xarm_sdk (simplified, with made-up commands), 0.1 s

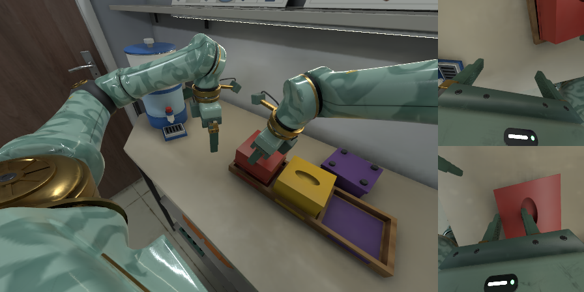R 469 178 101, 5 33 -94, 100 1 5, 42. L 428 327 115, 0 0 -100, -54 -84 0, 110. Base. Head 42 43. Camera 173 56 415, 54 49 -68, 67 -74 0
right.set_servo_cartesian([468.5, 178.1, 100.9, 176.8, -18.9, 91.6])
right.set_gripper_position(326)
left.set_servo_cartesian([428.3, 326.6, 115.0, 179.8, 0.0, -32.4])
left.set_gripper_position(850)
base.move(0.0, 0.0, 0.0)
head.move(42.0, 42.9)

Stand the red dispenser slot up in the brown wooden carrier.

right.set_servo_cartesian([468.4, 177.7, 95.9, 176.6, -19.0, 91.6])
right.set_gripper_position(265)
left.set_servo_cartesian([428.1, 326.4, 115.1, 179.8, 0.0, -32.4])
head.move(41.9, 42.9)
